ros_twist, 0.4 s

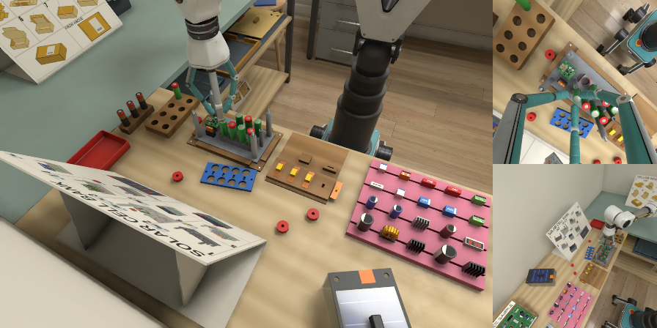R 509 -276 920, 0 0 -100, -16 99 0, 22, tips 0 -19 199, 14 8 199, -14 8 199. Base. Camera 939 54 1409, -52 -32 -79, -45 89 -7

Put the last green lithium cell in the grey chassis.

twist: {linear: {x: -0.085, y: -0.223, z: 0.041}, angular: {x: 0.00, y: -0.01, z: -0.49}}
gripper: {position: 0.028}
thumb: {thumb_x: 0.000, thumb_y: -0.004, thumb_z: 0.003}
index: {index_x: 0.007, index_y: 0.005, index_z: 0.003}
middle: {middle_x: -0.009, middle_y: 0.006, middle_z: 0.003}
cmd_vel: {linear: {x: 0.000, y: 0.000}, angular: {z: 0.000}}
